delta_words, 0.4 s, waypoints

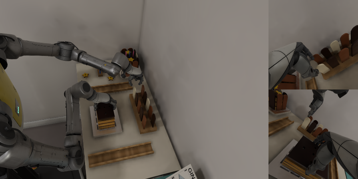R -108 962 685, 2 100 0, 97 -2 25, 93, tips 10 -4 134, 25 104 135, 7 105 135, -11 105 132. L 81 929 855, 0 100 0, -97 0 -25, 23, tips 14 -24 134, 17 -79 136, 7 -47 80, -11 -44 71. Base. Camera 1105, 6 75 65, 100 -8 0

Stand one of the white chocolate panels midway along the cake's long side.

R up 1 close 15t501539500i499479501m500490500r500494501 L right 0 close 10t501494500i500510500m500500500r500500500 B500500500
